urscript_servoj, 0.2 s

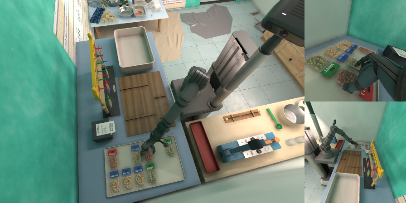R joints -56 35 -15 108 22 -9 35, 459 373 43, 4 50 -86, 100 -3 3, 38, tips 13 5 104, 13 74 106, 5 37 63. Torso joints 463. Base. Camera 489 485 1001, -13 -42 -90, -97 23 3
servoj([-0.9788, 0.6177, -0.2570, 1.8788, 0.3925, -0.1597, 0.6158])
rq_move(135)
set_thumb([0.013, 0.005, 0.104])
set_index([0.013, 0.074, 0.106])
set_middle([0.005, 0.037, 0.063])
set_torso([0.463])
set_base([0.000, 0.000, 0.0000])

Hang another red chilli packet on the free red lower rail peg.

servoj([-0.9627, 0.6646, -0.2363, 1.8664, 0.3908, -0.1954, 0.6274])
set_thumb([0.013, 0.006, 0.104])
